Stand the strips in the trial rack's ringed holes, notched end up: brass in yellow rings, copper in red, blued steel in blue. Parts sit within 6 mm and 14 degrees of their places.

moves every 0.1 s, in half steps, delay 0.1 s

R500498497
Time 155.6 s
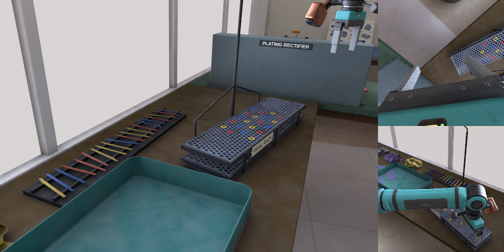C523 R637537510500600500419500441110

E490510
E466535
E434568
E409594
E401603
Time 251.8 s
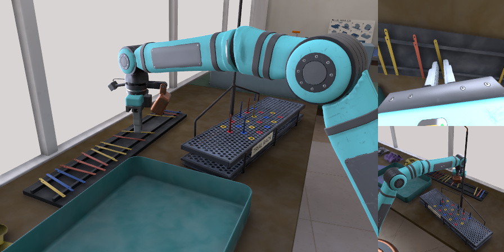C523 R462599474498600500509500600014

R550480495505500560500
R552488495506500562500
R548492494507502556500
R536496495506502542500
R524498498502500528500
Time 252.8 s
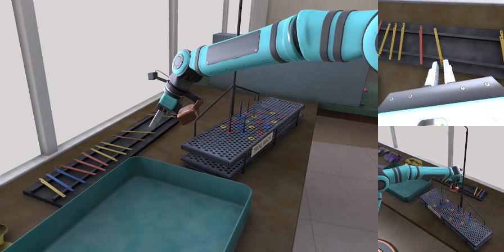C523 R474595473450587504509500600014

R500512498
R500524498
R500532498
R502528498
R502518498
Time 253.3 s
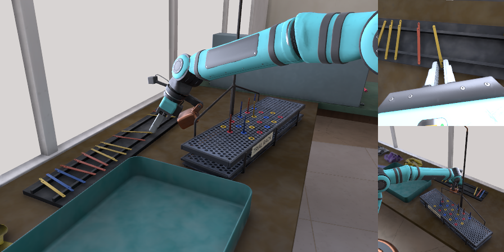C523 R474599473450587504509500600014

hold
hold
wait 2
R500498498500498500497
R500498498500498500496
hold
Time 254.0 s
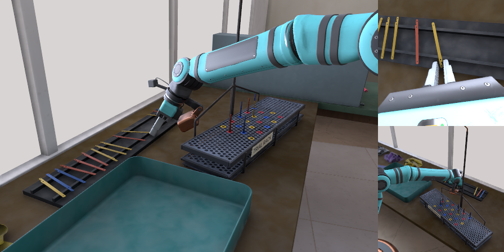C523 R474601473450587504509500600014

R502496500500500500497
hold
hold
hold
hold
R500484498500500502496
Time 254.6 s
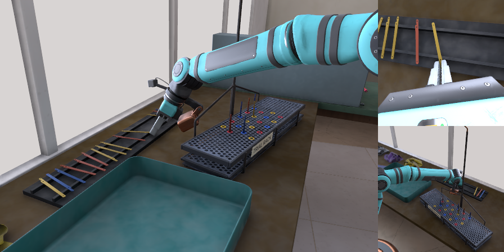C523 R474601473450587504508500600005

R502468498502498502497
R504456498510486499500
R506450500522468498508
R512440499542442497500
R524428498558422497500
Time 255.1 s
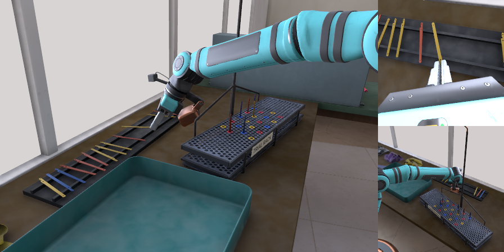C523 R474595473450587505501495600005

R543414491573412496508
R560406486580414496500
R581396480586422497500
R601390477587434499500
R616390474583444502500
